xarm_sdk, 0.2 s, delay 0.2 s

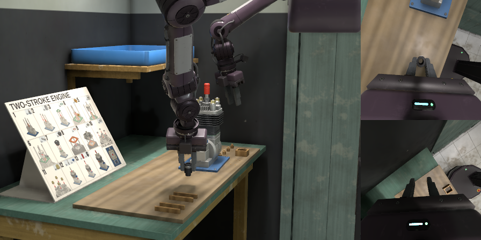R 424 -520 186, -15 -25 -96, -85 52 0, 32. L 412 41 71, 9 -39 -91, -97 -23 0, 21. Base. Camera -92 1473 475, 34 -92 -17, -94 -35 0
right.set_servo_cartesian([424.4, -519.6, 185.9, -180.0, -17.0, -121.5])
right.set_gripper_position(247)
left.set_servo_cartesian([412.4, 41.0, 70.9, 180.0, -23.9, -76.6])
left.set_gripper_position(166)
base.move(0.0, 0.0, 0.0)

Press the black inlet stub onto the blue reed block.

right.set_servo_cartesian([424.4, -520.0, 185.7, -180.0, -17.0, -121.5])
left.set_servo_cartesian([407.2, -35.9, 111.8, 179.8, -23.9, -72.4])
left.set_gripper_position(125)
base.move(0.0, 0.1, 0.0)
